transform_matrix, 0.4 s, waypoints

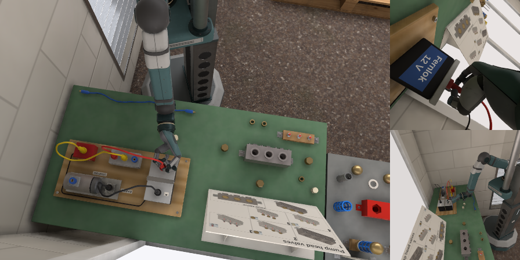R 203 653 133, 72 68 -12, -68 73 8, 0, tips 17 36 104, 19 56 107, 6 45 63. Base. Camera 127 849 1174, -7 -29 -96, -97 23 1
matrix: -0.140 -0.679 0.721 0.203 -0.025 0.730 0.683 0.653 -0.990 0.077 -0.119 0.133; gripper: 0.000; thumb: 0.017 0.036 0.104; index: 0.019 0.056 0.107; middle: 0.006 0.045 0.063
base: 0.000 0.000 0.000

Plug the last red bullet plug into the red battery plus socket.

matrix: -0.138 -0.680 0.720 0.203 -0.033 0.730 0.682 0.653 -0.990 0.070 -0.123 0.130; thumb: 0.020 0.055 0.093; index: 0.023 0.036 0.093
